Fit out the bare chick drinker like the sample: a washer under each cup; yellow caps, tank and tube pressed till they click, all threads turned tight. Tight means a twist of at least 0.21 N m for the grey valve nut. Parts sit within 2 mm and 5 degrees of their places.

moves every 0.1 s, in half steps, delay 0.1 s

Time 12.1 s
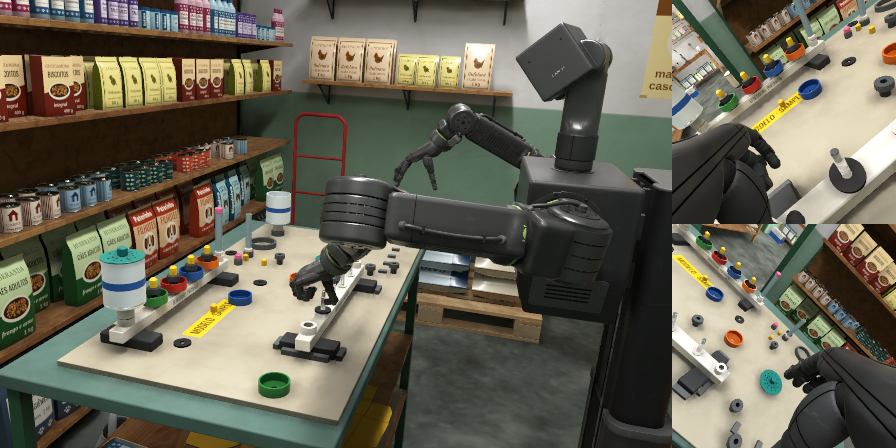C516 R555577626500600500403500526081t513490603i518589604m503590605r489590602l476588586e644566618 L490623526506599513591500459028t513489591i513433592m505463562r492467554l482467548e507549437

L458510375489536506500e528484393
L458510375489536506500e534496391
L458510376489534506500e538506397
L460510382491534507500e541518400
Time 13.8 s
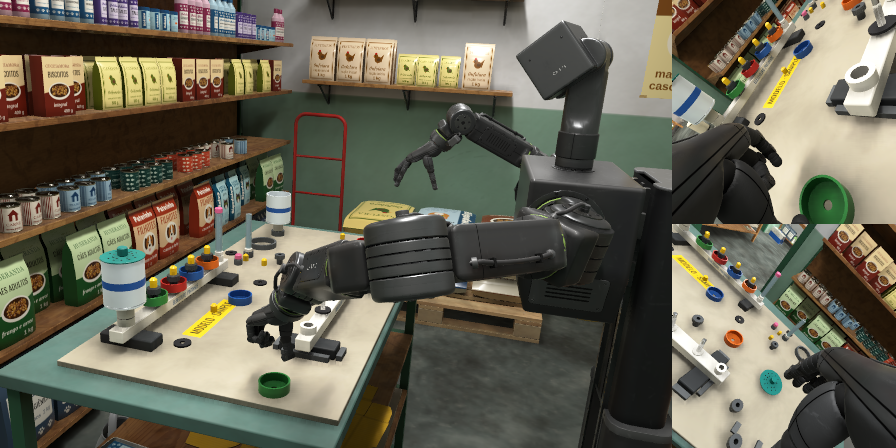C516 R555577626500600500403500526081t513490603i518589604m503590605r489590602l476588586e645566618 L476626485500600500568500427044t515496600i514420603m504459584r492466555l482468550e520552405

Lt499513503i505493502m501457522
Lt499507499i504497500m501467506
hold
hold
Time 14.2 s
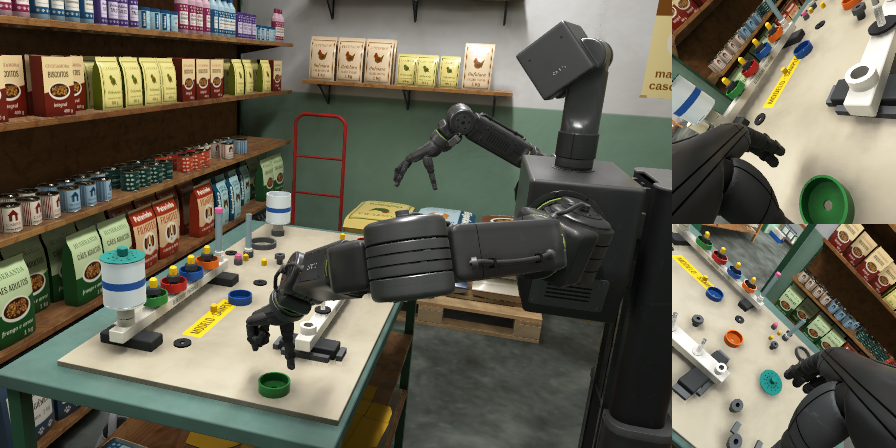C516 R555577627500600500403500526081t513490603i518589604m503590605r489590602l476588586e645566618 L476626485500600500568500427081t513510603i520411604m505413605r492466555l482468550e520552405

hold
Lm500499500
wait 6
L504524500t500493501i500507501m500505500
L506548502
L506566502m500505500
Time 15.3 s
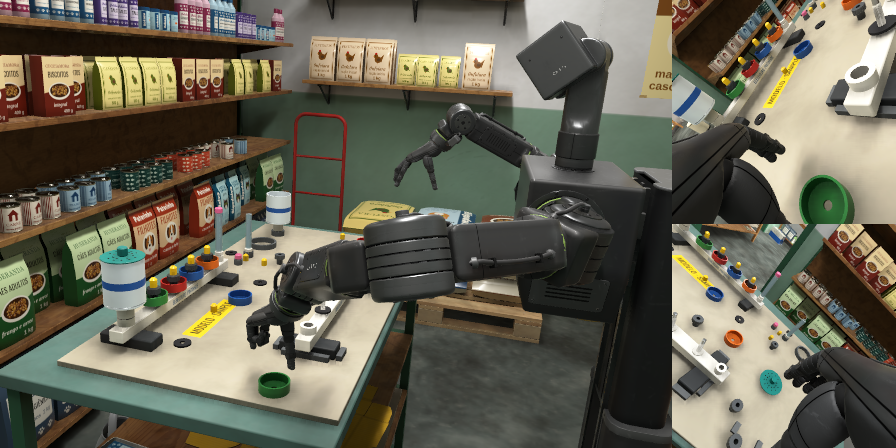C516 R555577627500600500403500526081t513490603i518589604m503590605r489590602l476588586e645566618 L476628485500600500568500427079t513506604i520415605m505413605r492466555l482468550e519554405

L504568501t500496501m500502500
L503558499t500500501m500502500
L503542499
L503524499
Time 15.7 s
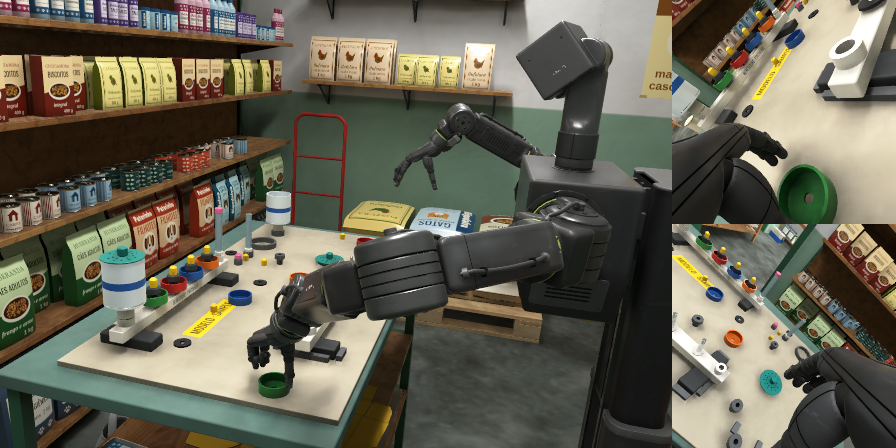C516 R555577627500600500403500526081t513490603i518589604m503590605r489590602l476588586e645566618 L476639485500600500568500427073t513503605i520418605m505417605r492466555l482468550e518560407

Lm500501500
hold
hold
hold
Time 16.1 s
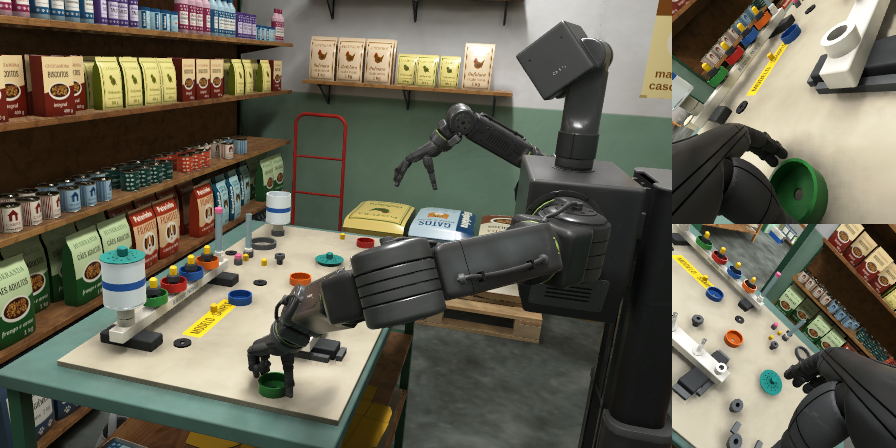C516 R555577627500600500403500526081t513490603i518589604m503590605r489590602l476588586e645566618 L476641485500600500568500427073t513504605i520418605m505418605r492466555l482468550e518561407

L501500496500502500500t500497499i500505500m500505500
hold
Lt500497499i500505500m500505500
L503498499t500495500i500505500m500505500
L503498499500502500500t500494500i500505500m500505500
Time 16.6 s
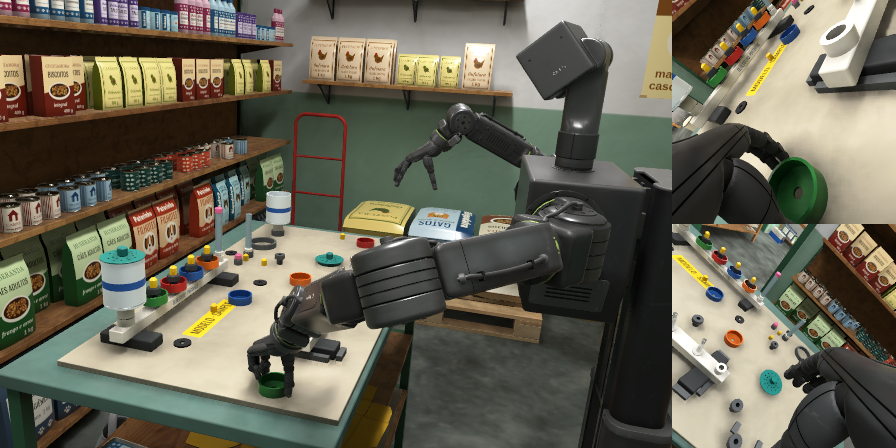C516 R555577627500600500403500526081t513490603i518589604m503590605r489590602l476588586e645566618 L476641485500600500567500426060t513498604i520425605m505425605r492466555l482468550e518560407

Lt500493500i500505500m500505500
Lt500494500i500505500m500505500
Lt500499500i500501500m500505500
Lt500495500i500501500m500501500
L501498498500502500500t500490500i500503500m500502500r500500498l500499499
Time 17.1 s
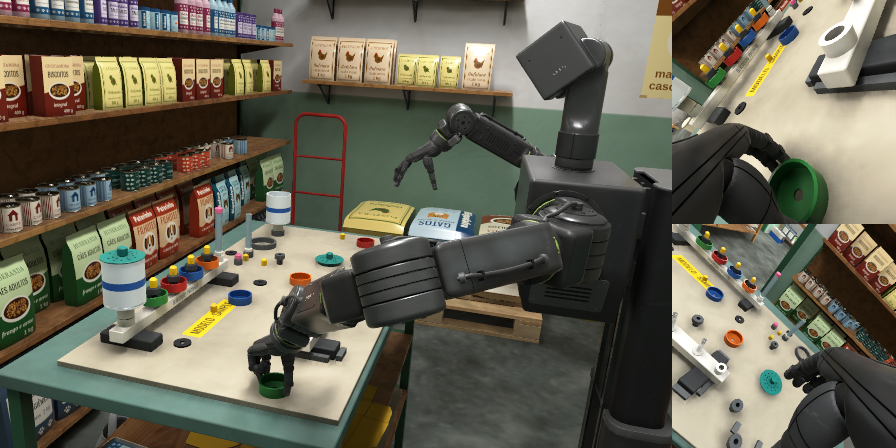C516 R555577627500600500403500526081t513490603i518589604m503590605r489590602l476588586e645566618 L476641485500600500567500425054t513495604i520428605m505429605r492466555l482468550e518560407

L501488498t500485499i500506500m500504499l500500498
L502474501m500506499r500500497
L504450506i499508500m500507499l501500498e503470497
L509432516r500500498l501500498e503458499
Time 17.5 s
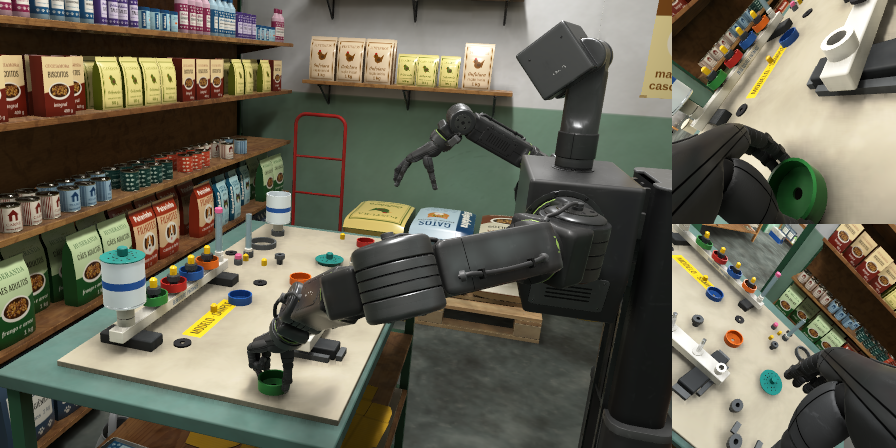C516 R555577626500600500403500526081t513490603i518589604m503590605r489590602l476588586e644566618 L476638485500600500566500425052t513493604i520428605m505428605r492466552l482467548e518558407

L516420541r500500498e496454511
L526416566m500507499r500500498l500500498e486454531
L534424590
L539436605r499500498l500500498
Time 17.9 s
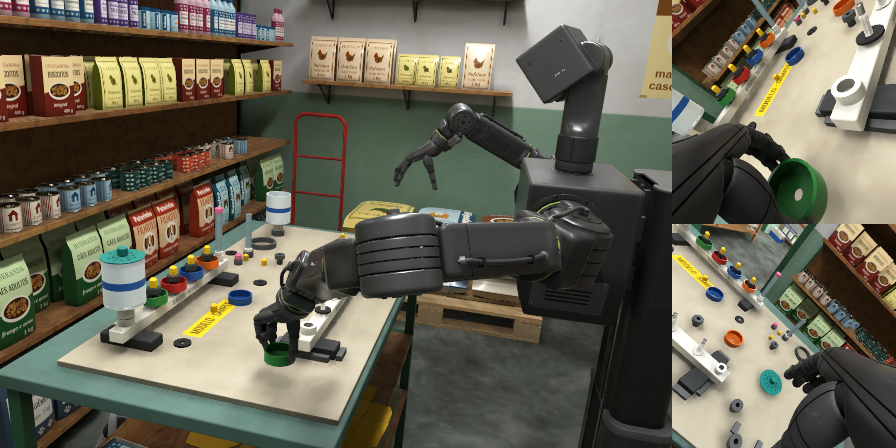C516 R555577626500600500403500526081t513490603i518589604m503590605r489590602l476588586e644567619 L479625494500600500566500425052t513493604i520429605m505428605r492466550l483467545e516551411

L543448615
L544452618502498501500
L546454619r500499498l500499499e468478599
L546454619e473476603
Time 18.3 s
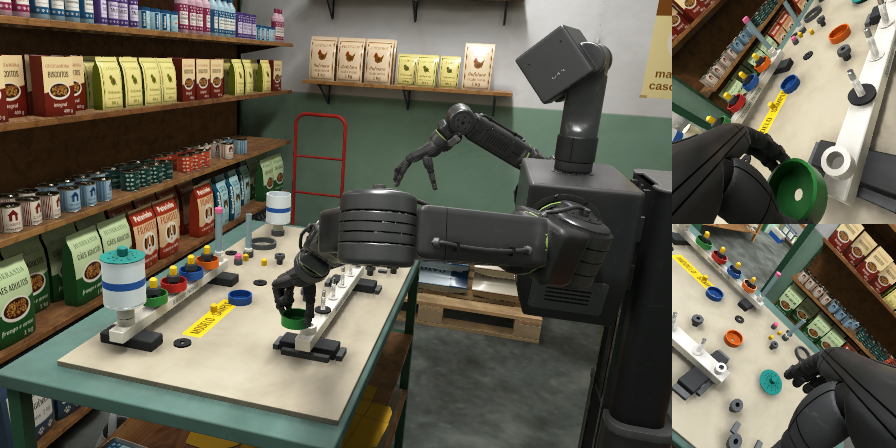C516 R555577627500600500403500526081t513490603i518589604m503590605r489590602l476588586e644567619 L486617513500600500567500425052t513493604i520429605m505429605r491466549l482467544e511548425

L544454618e479474610
L545458616e485478610
L543470611e490488608
L540484601e495496601
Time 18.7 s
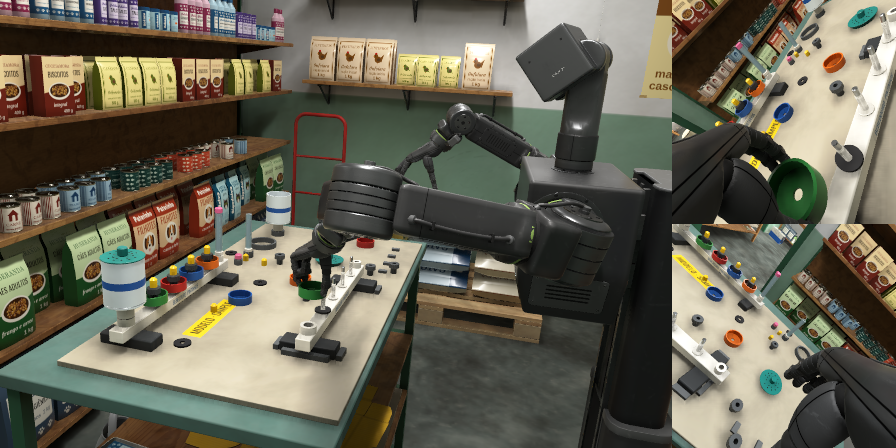C516 R555577627500600500403500526081t513490603i518589604m503590605r489590602l476588586e644566618 L493610532500600500567500426052t513493604i520429605m505429605r492465547l482466543e508544442

L531508576
L521524547
L509526521t502487500r500499499l500499500
hold
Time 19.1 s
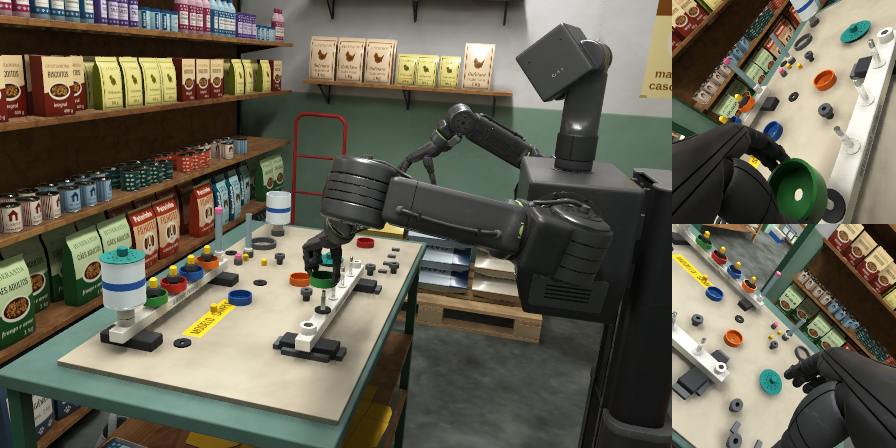C516 R555577627500600500403500526081t513490603i518589604m503590605r489590602l476588586e644566618 L497613543500600500567500426052t513493604i520429605m505429605r492465547l482466543e507546452

hold
hold
Lt500486499r500499500
hold
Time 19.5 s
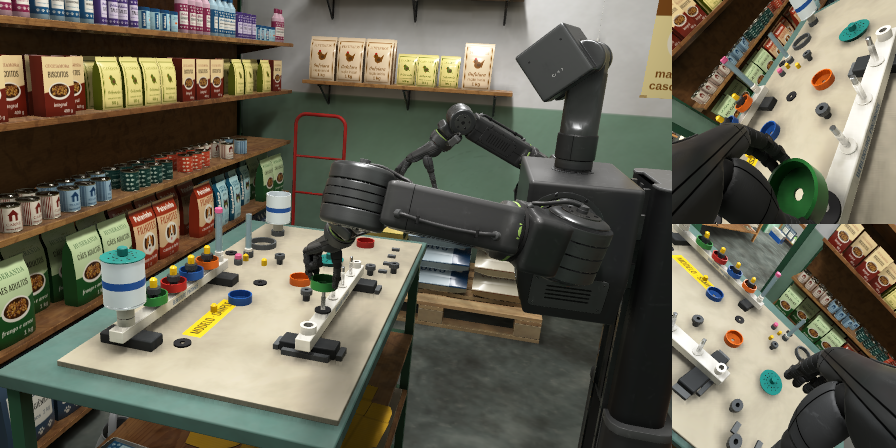C516 R555577627500600500403500526081t513490603i518589604m503590605r489590602l476588586e644566618 L497613543500600500567500426052t514493605i520429605m505429605r492464547l482465543e507546453

L501500496
L501504496
L501506496
L503510497
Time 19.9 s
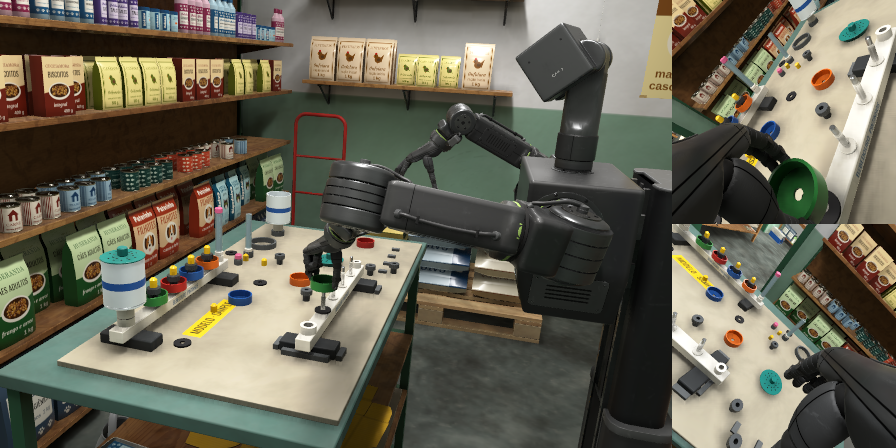C516 R555577627500600500403500526081t513490603i518589604m503590605r489590602l476588586e644566618 L497614543500600500567500426052t514493605i520429605m505429605r492464547l482465543e507547453

L503512497
L503514497
L501514496
L501514498
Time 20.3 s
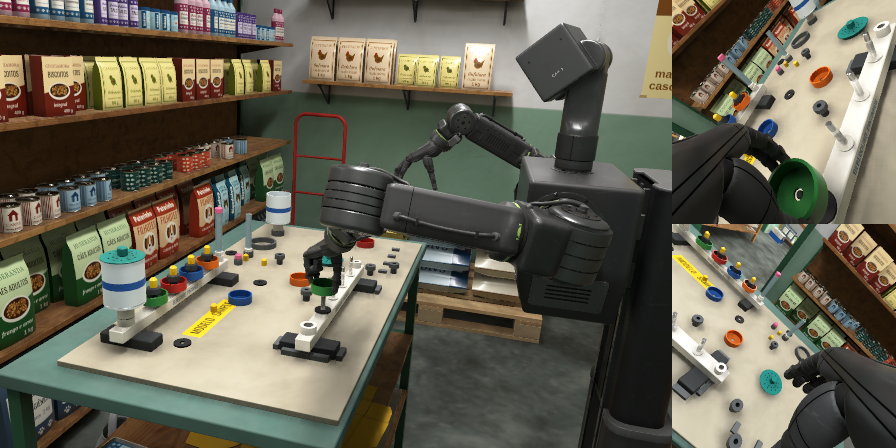C516 R555577627500600500403500526081t513490603i518589604m503590605r489590602l476588586e644566618 L497616543500600500567500426052t514493605i520429605m505429605r492464547l482465543e507548453

L501514498
L501514498
L501514496
L503514497
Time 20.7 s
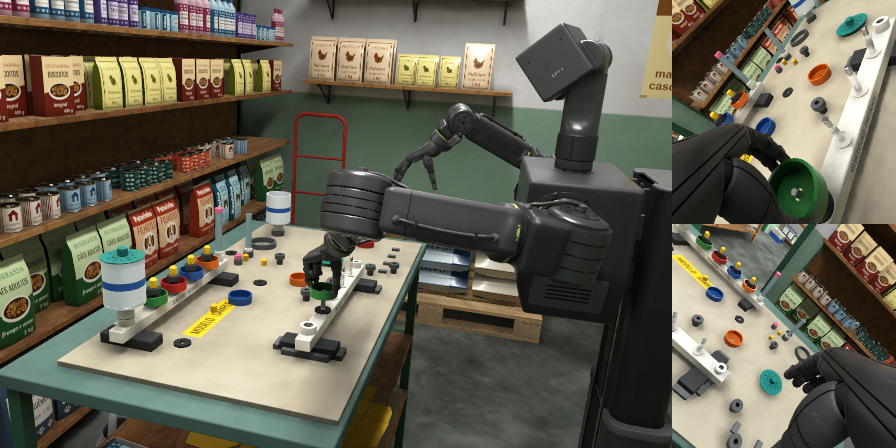C516 R555577627500600500403500526081t513490603i518589604m503590605r489590602l476588586e644566618 L497619543500600500567500426052t514493605i520429605m505429605r492464547l482465543e507550453

L503514497
L503514497t499486499i500507500
L501514498
L501514498
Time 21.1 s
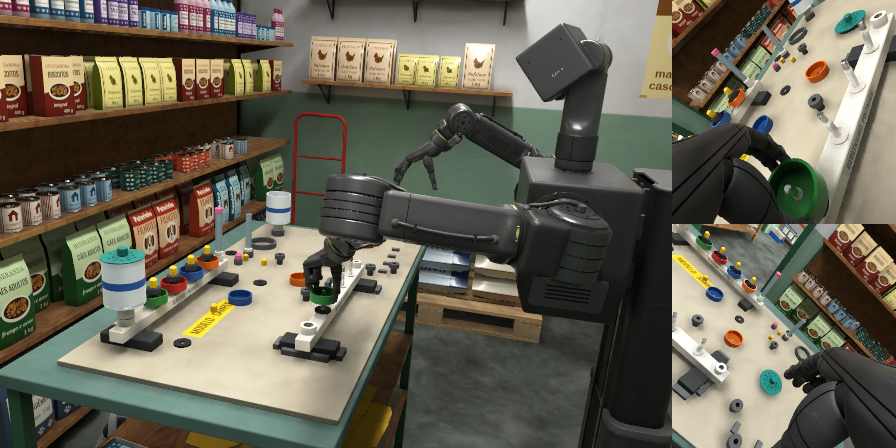C516 R555577627500600500403500526081t513490603i518589604m503590605r489590602l476588586e644566618 L497621543500600500567500426052t513493605i520429606m505429605r492464547l482465543e506552454

L501514498e500506506
L501514496e500506506
L501514496e500506506
L501514496e500510506
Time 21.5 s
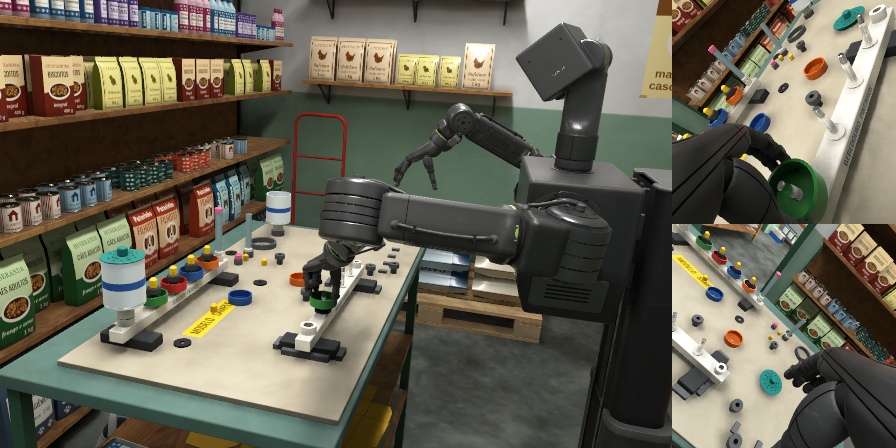C516 R555577627500600500403500526081t513490603i518589604m503590605r489590602l476588586e644566618 L497624543500600500567500426052t512493605i520429606m505429605r492464547l482465543e506553454

L501514498e500512506
L501514498e500512506
Le500504504
Lt502486499i499507499
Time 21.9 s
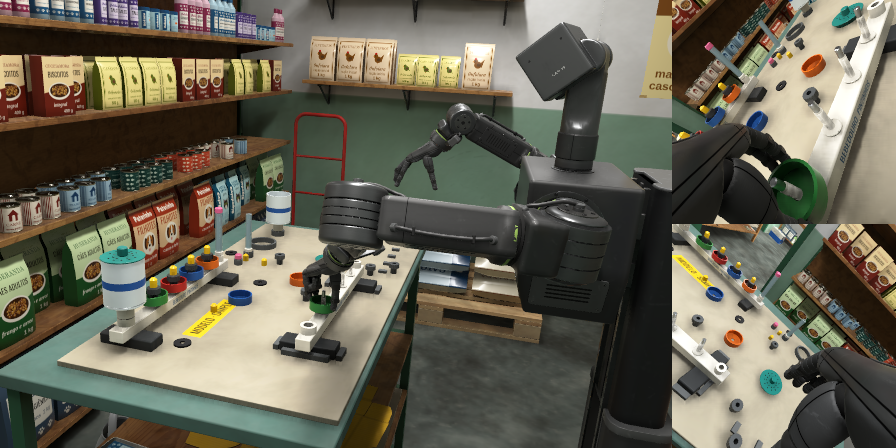C516 R555577627500600500403500526081t513490603i518589604m503590605r489590602l476588586e644566618 L497626543500600500567500426052t512493605i520429606m505429605r492464547l482465543e506554455

hold
hold
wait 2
Rr500499500
Ri501500500r500485501l500495502
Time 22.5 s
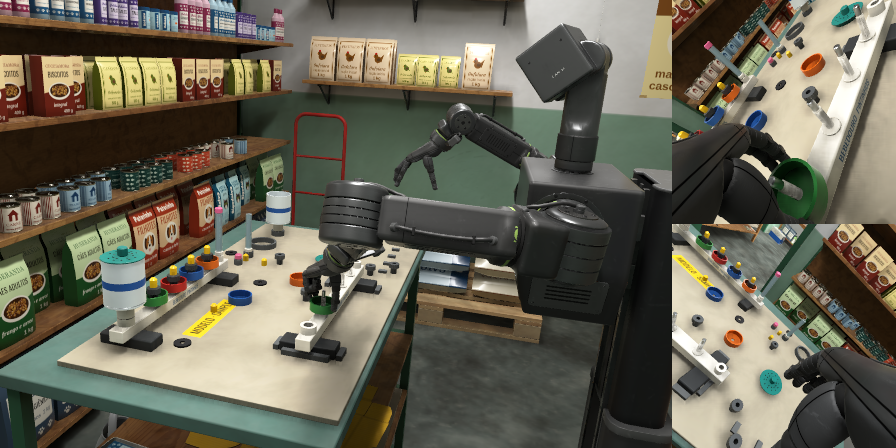C516 R555577627500600500403500526081t513490603i518589604m503590605r489590602l476588586e644567619 L497626543500600500567500426052t513493605i520429605m505429605r492464547l482465543e506554455

Ri502500500m501500500r501459492l503472506
Rm502500500r502448467l506450491
Rr502465458l505453466
Rr501487465l501476462
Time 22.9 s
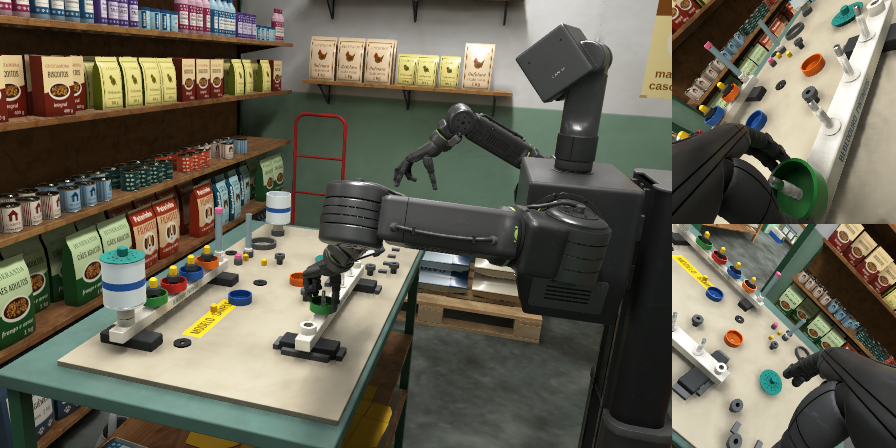C516 R555577627500600500403500526081t513490603i520589604m505590605r491535572l481536576e644567619 L497626543500600500567500426052t513493605i520429605m505429605r492464547l482465543e506554455

Rl501496477
Rr500500494l501501493
Rl501500497 Lt500489499i499505500m500505499
Lt500496500i500502500m500502500
Lt500501500i500499500m500499500
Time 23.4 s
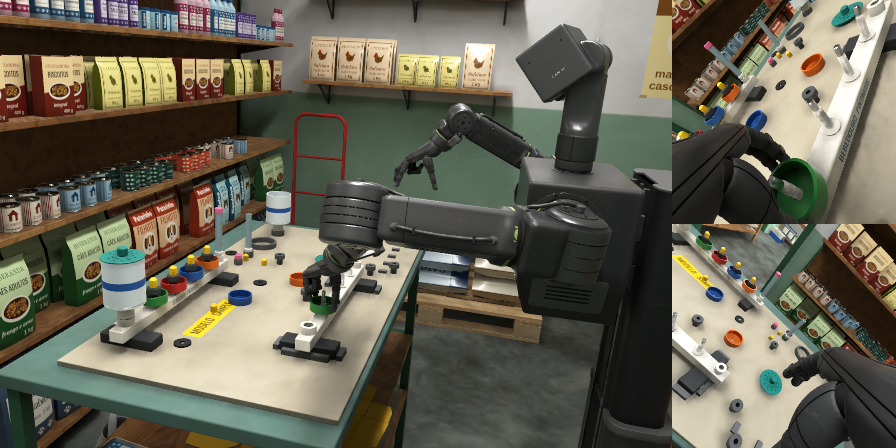C516 R555577627500600500403500526081t513489603i520589604m505590605r492534556l482532551e644567618 L497626543500600500567500426053t513494605i520429605m505428605r492464547l482465543e506554455

Lt500501500i500499500m500499500
Rl500501499 L501500496500502500500t500501500i500498500m500498500
L501494496t500502500i500498500m500498500
L501484498t500505500i500494500m500495500r500500501l500500501
L501466498t500506500i500493500m500494500r500502503
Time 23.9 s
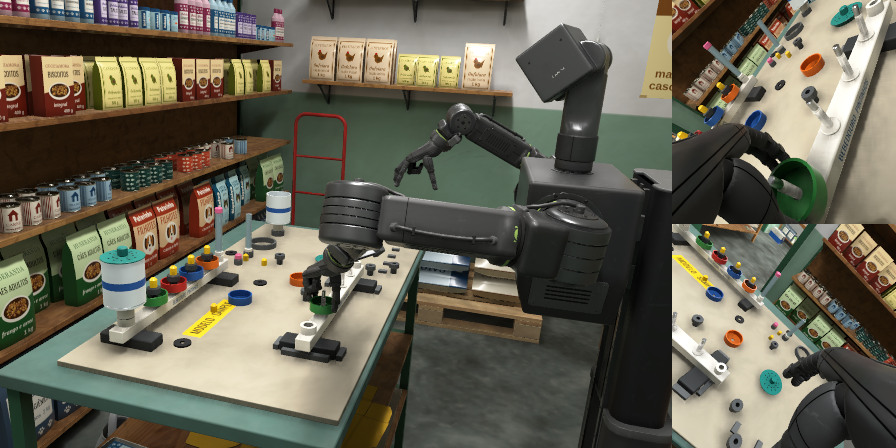C516 R555577627500600500403500526081t513489603i520589604m505590605r492534556l482533550e644567619 L497626543500600500566500425058t513496605i520426605m505426605r492464547l482465543e506554455

L501452496i500495500m500495500r500503504l500502504
L497442480500494500500r500500504l500501503
L488440459500488500500r500500503
L478444425500482500500l500500501
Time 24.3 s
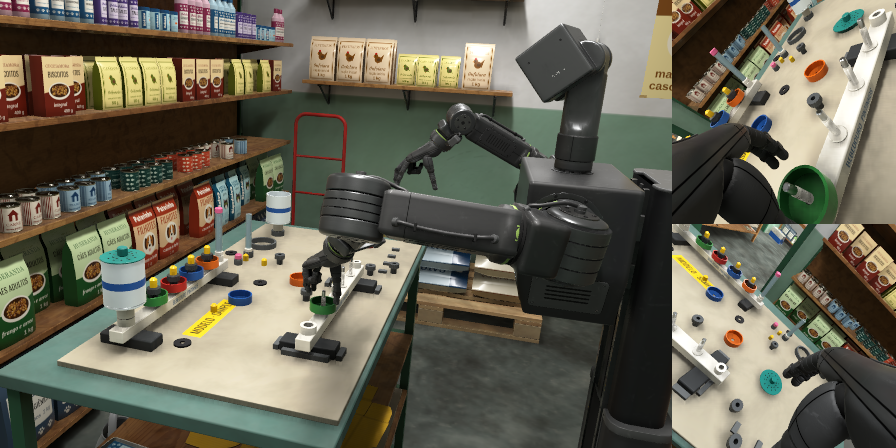C516 R555577627500600500403500526081t513489603i520589604m505590605r492534556l482533550e644567618 L496619542500600500567500426069t513502605i520420605m505420605r492465552l482467547e507549451

L467450397500478500500r500500502l500500501e509466411
L461456378500476500500r500501503l501501503e515464394
L461458369500476500500
L459460366500474500500
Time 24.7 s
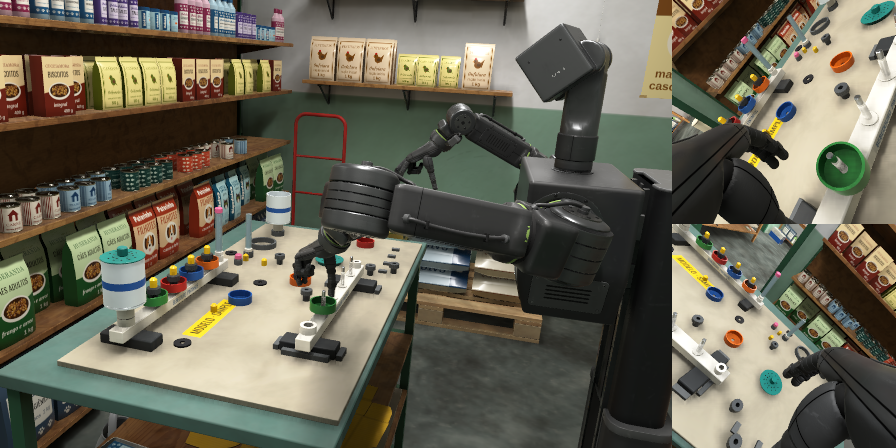C516 R555577626500600500403500526081t513489603i520589604m505590605r492534556l482533550e644566618 L490610524499600501577501436069t513502605i520420605m505420605r492466555l482467549e509543435

L459460366500474500500
L459460366498474499500e543486390
L459460366498474499500e549486397
L459460366498474499500
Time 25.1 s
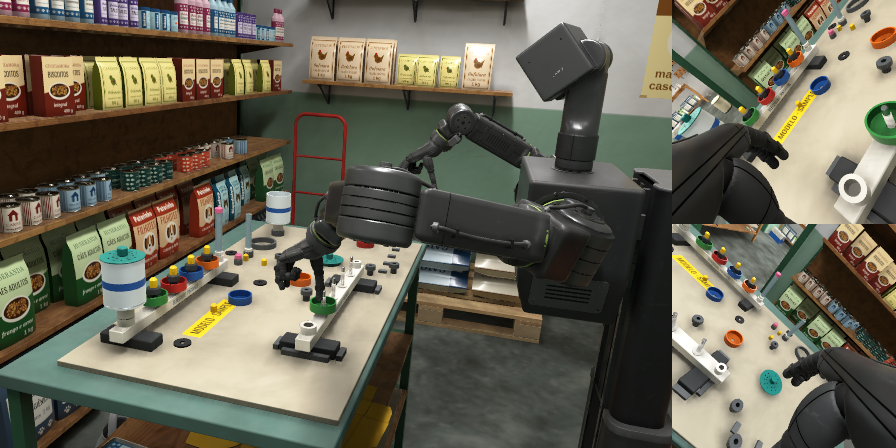C516 R555577627500600500403500526081t513489603i520589604m505590605r492534556l482533550e644566618 L484605505499600501584501446069t513502605i520420605m505420605r492467555l482467550e515541417

L457460368498474499500
L458462366498474499500
L458462366500474500500
L458462366500474500500e562510423
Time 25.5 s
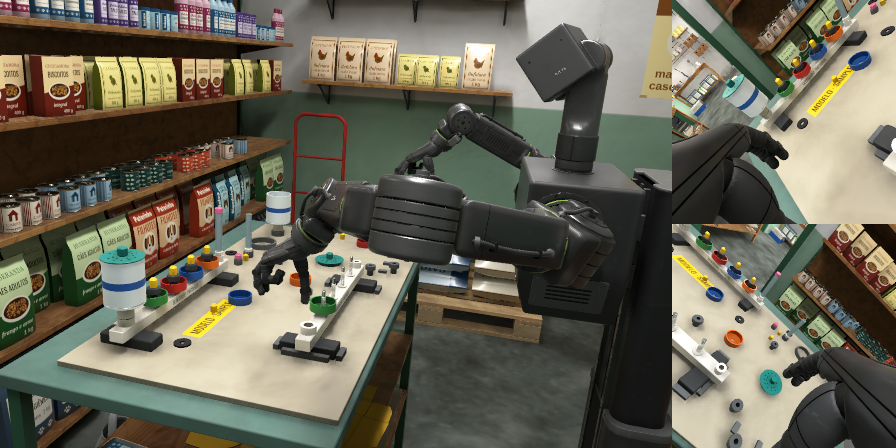C516 R555577627500600500403500526081t513489603i520589604m505590605r492534556l482533550e644567618 L477598484500600500591500458069t513502605i520420605m505420605r492467555l482467550e524542401

L459460366500474500500e560510433
L459460368498474499500e557510441
L459460368498474499500e552518449
L459460368498474499500e550516455
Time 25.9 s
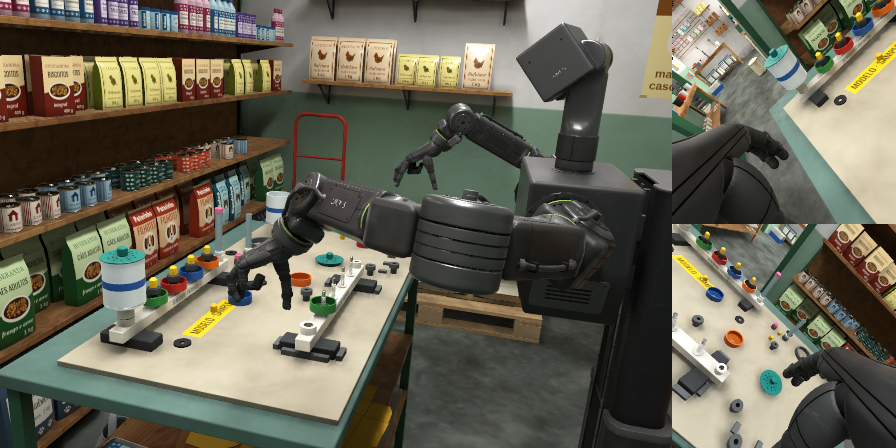C516 R555577626500600500403500526081t513489603i520589604m505590605r492534556l482533550e644566618 L470592463500600501596500472069t513502605i520420605m505420605r492467555l482467550e534544391

L459460368500474500500
L461462373500474500500
L464464383498476499500
L469470402497480501500
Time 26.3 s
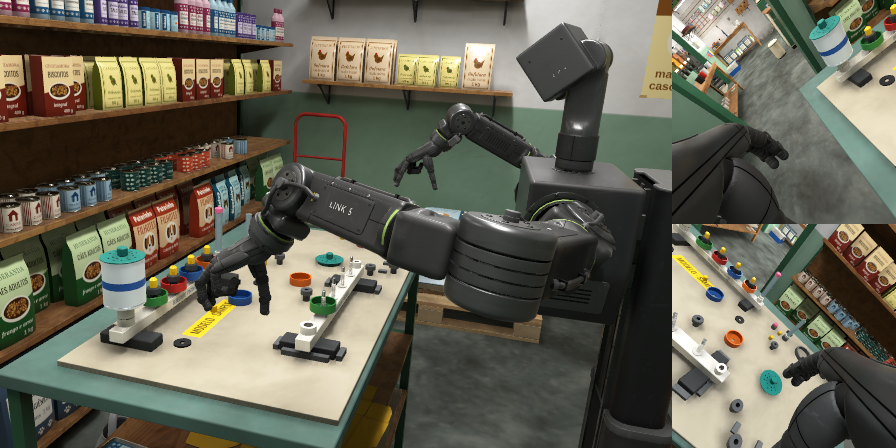C516 R555577626500600500403500526081t513489603i520589604m505590605r492534556l482533550e644566618 L463586442500600501599500486069t513502605i520420605m505420605r492467555l482467550e541547385

L478476425497486501500
L486484452499490502500
hold
hold
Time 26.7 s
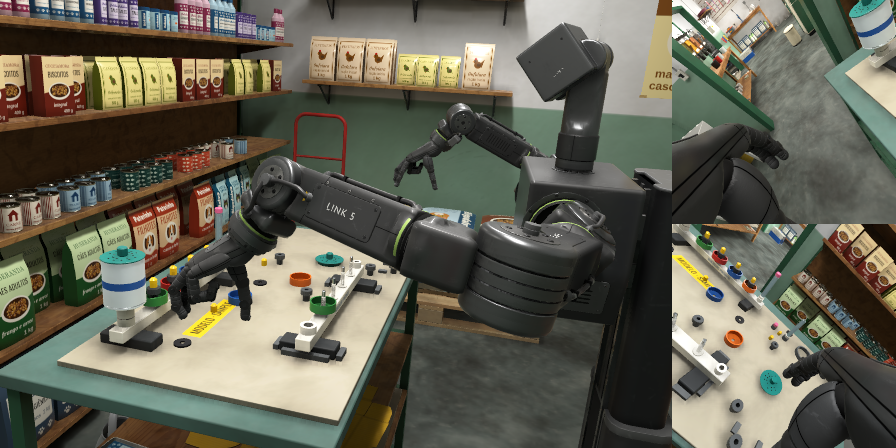C516 R555577626500600500403500526081t513489603i520589604m505590605r492534556l482533550e644566618 L460582431500600501600500494069t513502605i520420605m505420605r492467555l482467550e543548383

L501498496
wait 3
R499500497
R491502495497496501500
R483504489495494502500e484506507
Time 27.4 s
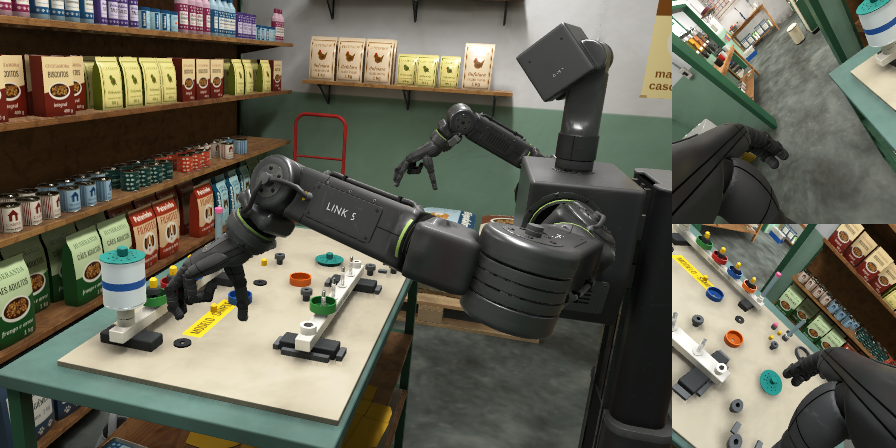C516 R554577626500600500403500526081t513489603i520589604m505590605r492534556l482533550e644566619 L459582430500600500600500495069t513502605i520420605m505420605r492467555l482467550e543548383

R474508484495490502500e477512510
R466510478494488504500e470514512
R457510473492484503500e462510515
R450508468492482503500e455506517
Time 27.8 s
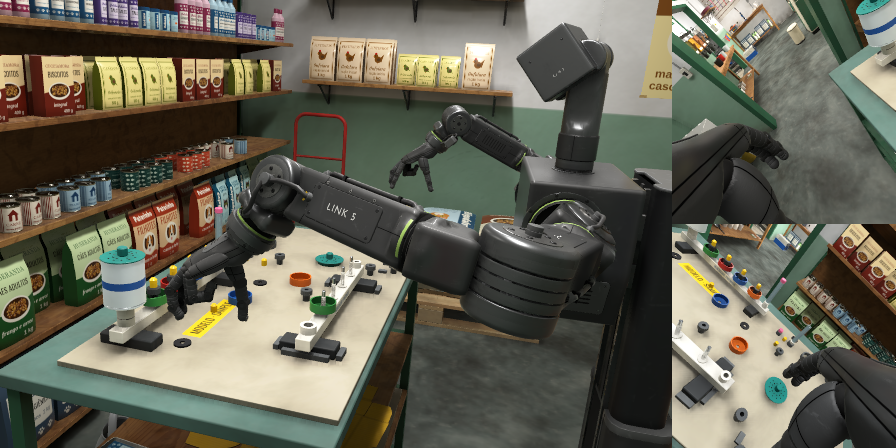C516 R550579624499600497402500520081t513489603i520589604m505590605r492534556l482533550e640568620 L459582430500600500600500495069t513502605i520420605m505420605r492467555l482467550e543548383

R445506464492480503500e452500518
R443504463495480502500e446494518
R443502463497480501500e449486517
R445498466499482502500e451478515
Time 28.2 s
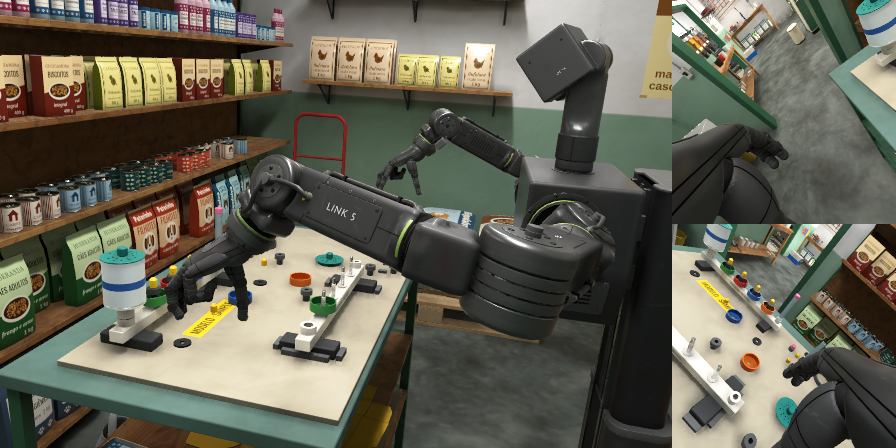C516 R541580618499600492400499509081t513489603i520589604m505590605r492534556l482533550e631567623 L459582430500600500600500495069t513502605i520420605m505420605r492467555l482467550e543548383

R451494472502484501500e454468514 Le497500501
R458494482504486500500e461460511 Le497502501
R466490493508490497500e469452507 Le498500499
R476488506510494497500
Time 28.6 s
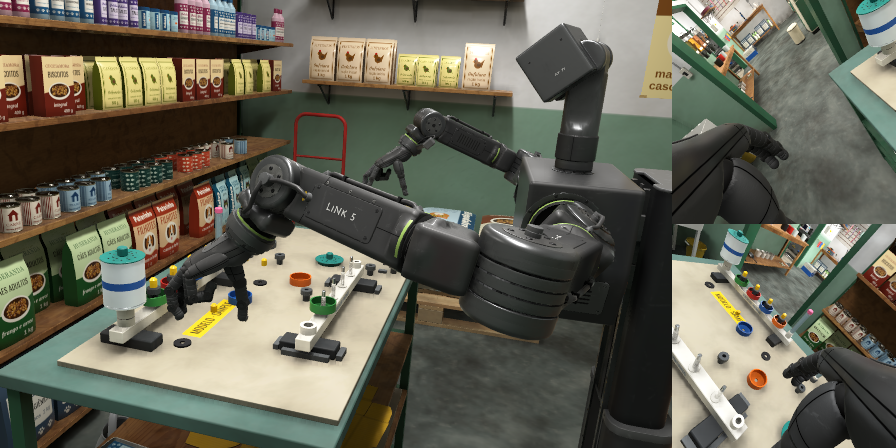C516 R532580614500600494400500500081t513489603i520589604m505590605r492534556l482533550e624561625 L459582430500600500600500495069t513502605i520420605m505420605r492467555l482467550e543548383

R489486522510500495500e494446500 Le497500501
R502486535510506497500e508446497
R512486547510510497500e516448493
R523488558509516499500e528452489
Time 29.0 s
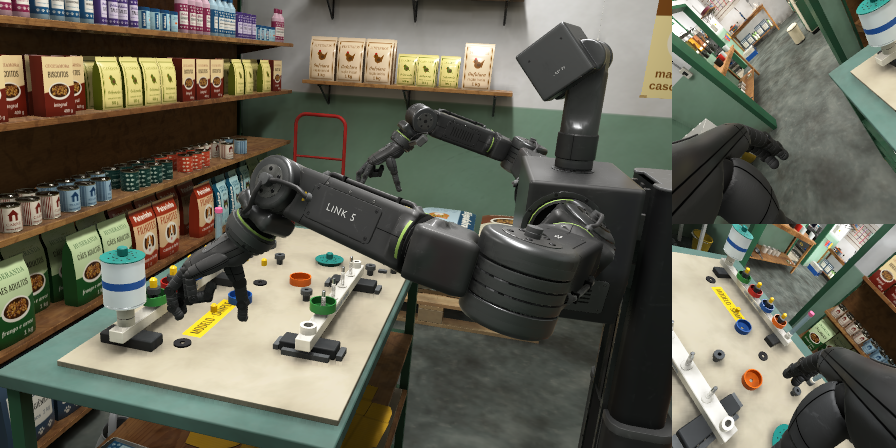C516 R530578617502600499400502500081t513489603i520589604m505590605r492534556l482533550e624553625 L459582430500600500600500495069t513502605i520420605m505420605r492467555l482467550e543549383

R534490567507518498500e537460487 Le499492502
R542492570504520500500e542470486
R549494568502522501500e544478485
R549498566501522503500e544486485
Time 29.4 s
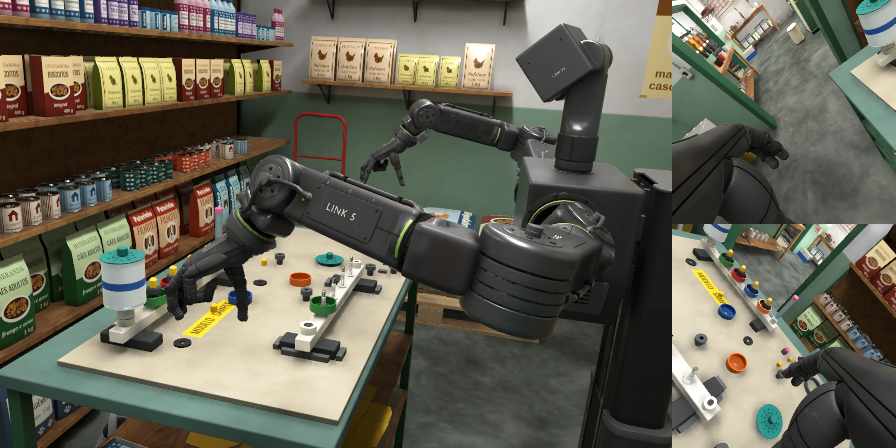C516 R534576628502600502401502510081t513489603i520589604m505590605r492534556l482533550e631547623 L459582430500600500600500495069t513502605i520420605m505420605r492467555l482467550e543548383

R550502560499520502500e542496486
R546504552499518502500e535500488
R541506544497516501500e530504490
R534506535497514503500e527508491
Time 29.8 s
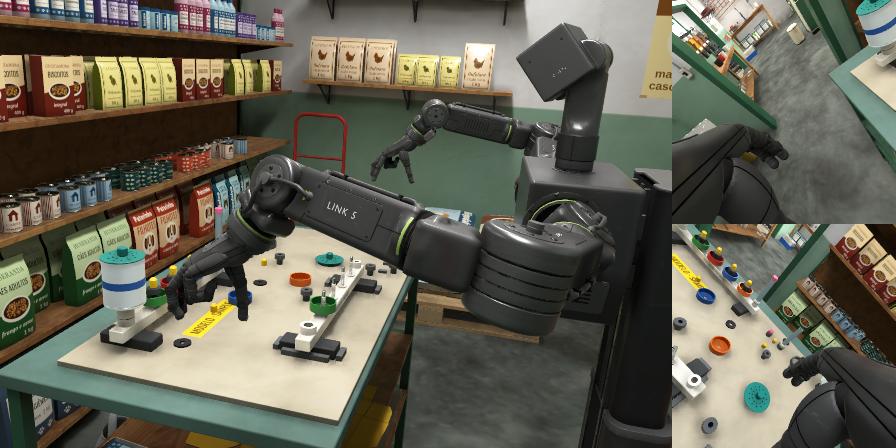C516 R542576638501600501402501521081t513489603i520589604m505590605r492534556l482533550e637546620 L459582430500600500600500495069t513502605i520420605m505420605r492467555l482467550e543548383

R527506525e519510495
R518502515499506502500
hold
hold
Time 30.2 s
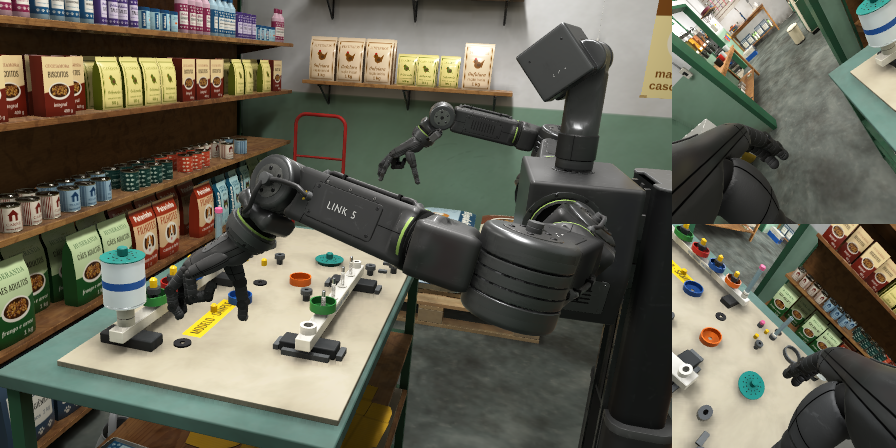C516 R546577642500600500403500526081t513489603i520589604m505590605r492534556l482533550e640547620 L459582430500600500600500495069t513502605i520420605m505420605r492467555l482467550e543547383

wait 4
R503498497
hold
hold
hold
R503516499t500503501i500494501m500497500
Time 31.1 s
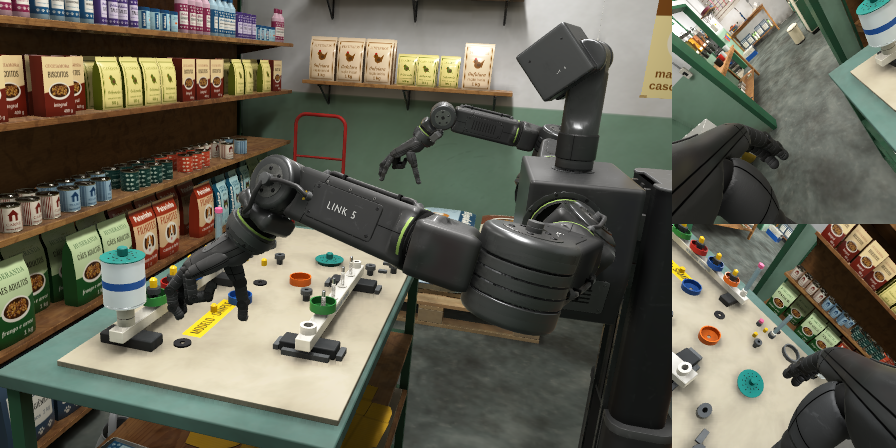C516 R546577642500600500404500526081t513489603i520589604m505590605r492534556l482533550e640547620 L459582430500600500600500495069t513502605i520420605m505420605r492467555l482467550e543547383

R503538499t500509501i500488501m500491500
R504568500t500512501i500486501m500488500
R503592499t500512500i500489500m500488500
R503612499t500511500i500490500m500488500
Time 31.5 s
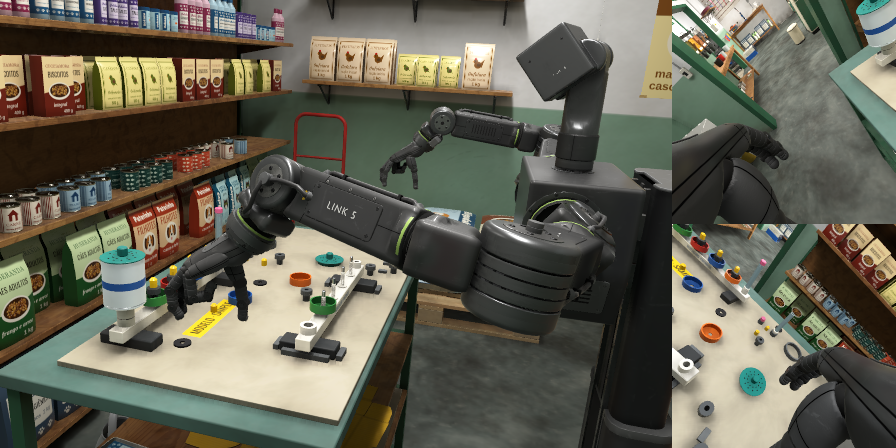C516 R546584642500600500404500526065t513500605i520575606m505579605r492534556l482533550e641546619 L459582430500600500600500495069t513502605i520420605m505420605r492467555l482467550e543547383

R503624499t500505500i500496500m500494500
R503632499t500506500i500497500m500495500
R503634499t500507500i500497500r500500499
R503628499t501525495i499488498m500489497r500500498l500500498
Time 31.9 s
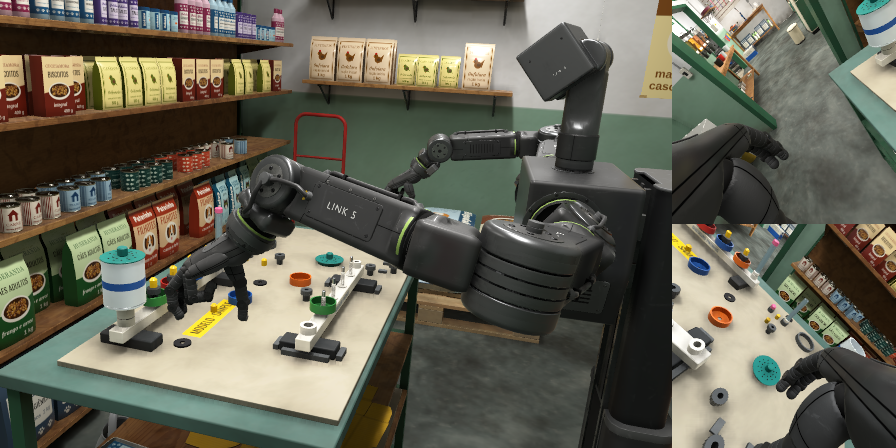C516 R546604642500600500403500526048t513509605i520568606m505570605r492534556l482533550e640547620 L459582430500600500600500495069t513502605i520420605m505420605r492467555l482467550e543547383

R503618497t500501500i500499500m500499500r500499500l501500500
R503598497i501504500m500501500r500500501
R503576497m500504501r500500501l500500501
R503546499
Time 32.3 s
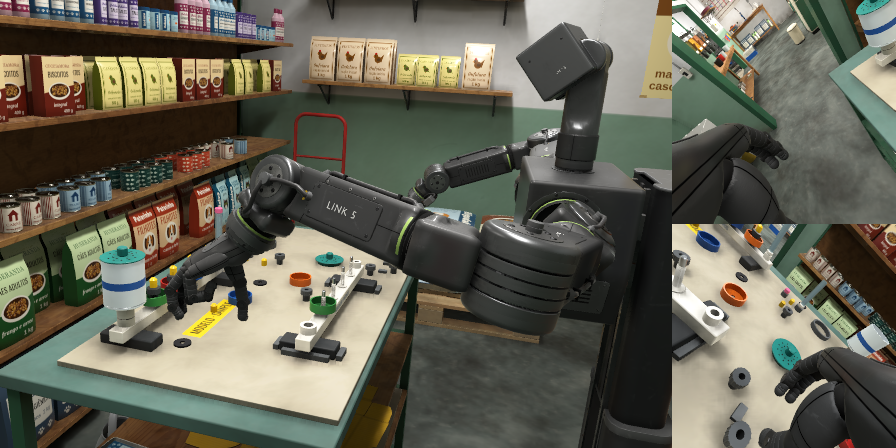C516 R546623642500600500404500526040t513514604i520566605m505567605r492534556l483533550e636550622 L459582430500600500600500495069t513502605i520420605m505420605r492467555l482467550e543547383

R503522499
hold
hold
hold
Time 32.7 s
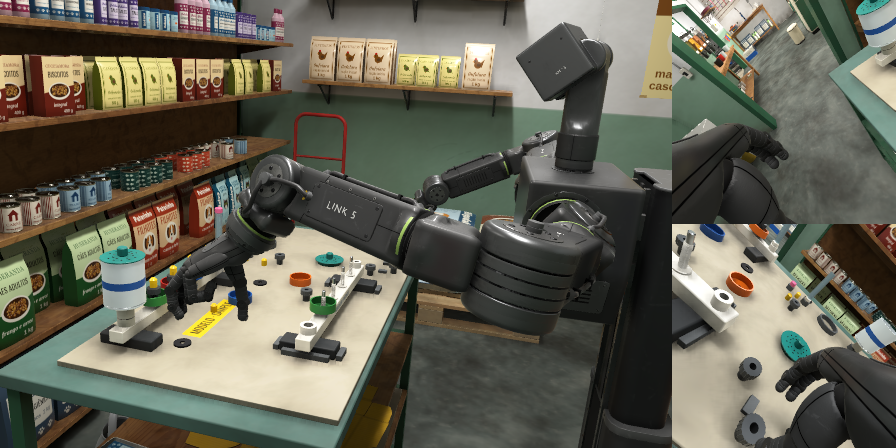C516 R546627642500600500404500526044t513511605i520568605m505568605r492534556l482533550e635551622 L459582430500600500600500495069t513502605i520420605m505420605r492467555l482467550e543547383

R503518499
R503536499
R503550499
R503552499
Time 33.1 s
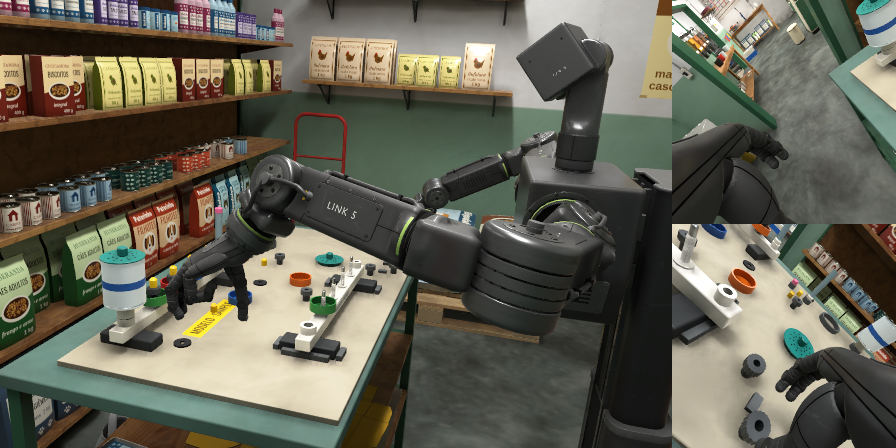C516 R546631642500600500404500526044t513511605i520568605m505568605r492534556l482533550e634553623 L459582430500600500600500495069t513502605i520420605m505420605r492467555l482467550e543547383

R503544499
R503532499
R503518499
hold
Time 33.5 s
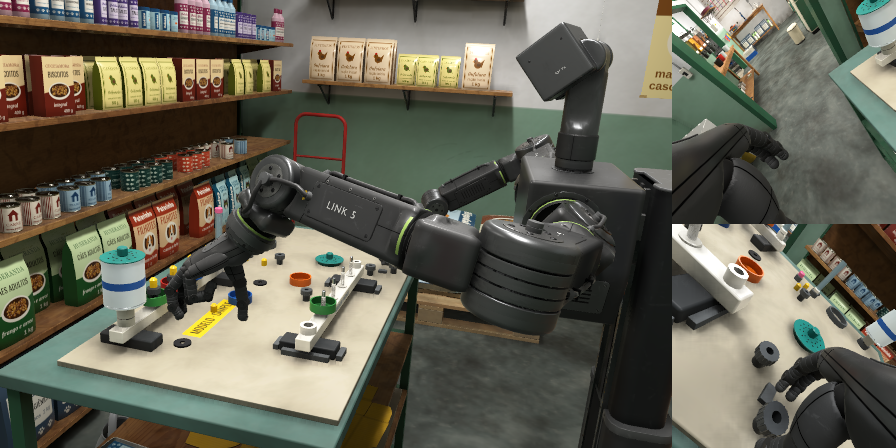C516 R546638642500600500403500526044t513511605i520568605m505568605r492534556l482533550e631555624 L459582430500600500600500495069t513502605i520420605m505420605r492467555l482467550e543547383

hold
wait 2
R503498499500502500500t500506500i500495500m500495500
hold
Ri500495500m500495500
